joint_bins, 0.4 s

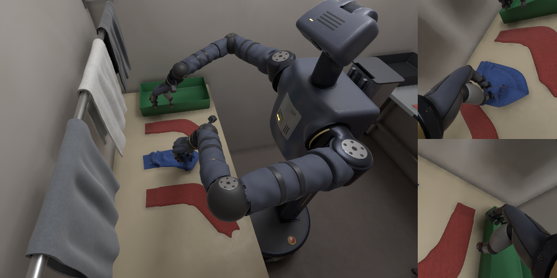R joints 72 69 -79 104 52 -62 56, 573 -368 904, 1 1 -100, 98 -20 0, 63, tips 15 8 124, 21 86 125, 4 86 125, -12 86 122, -28 88 109. L joints 97 16 -112 110 49 -57 82, 482 -54 888, 1 0 -100, -87 49 0, 0, tips 14 -37 125, 22 -52 126, 7 -53 126, -12 -47 122, -28 -49 109. Torso joints 664. Base. Camera 463 497 1636, -9 -64 -76, -99 14 0

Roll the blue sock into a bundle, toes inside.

128 128 128 128 128 128 128 168 128 128 128 128 128 128 128 128 128 128 128 128 128 128 128 127 125 129 124 129 125 131 0 128 128 128 128 128 128 128 128 128 128 128 128 128 128 128 128 128 128 128
